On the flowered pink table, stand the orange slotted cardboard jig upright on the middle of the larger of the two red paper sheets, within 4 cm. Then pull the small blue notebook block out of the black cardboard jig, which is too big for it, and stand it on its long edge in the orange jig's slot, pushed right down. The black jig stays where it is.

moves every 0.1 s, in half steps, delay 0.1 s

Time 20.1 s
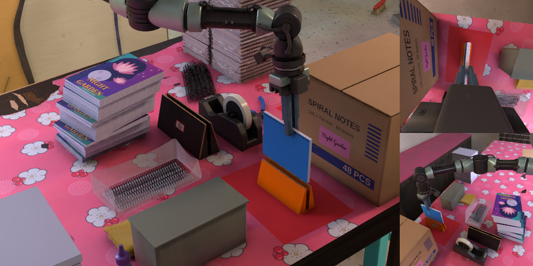C532 R544688542506599492419500441006e467621567

hold
hold
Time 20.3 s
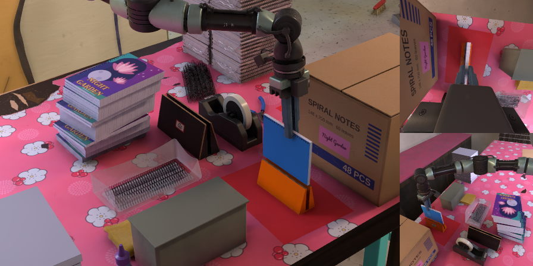C532 R544689542506599492419500441006e467622567

R502502502
R502506502
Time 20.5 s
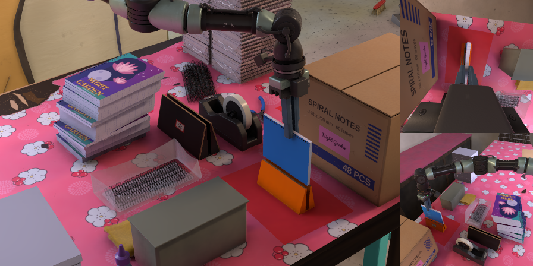C532 R544689542506599492419500441006e467622567

R502512502
R500514500
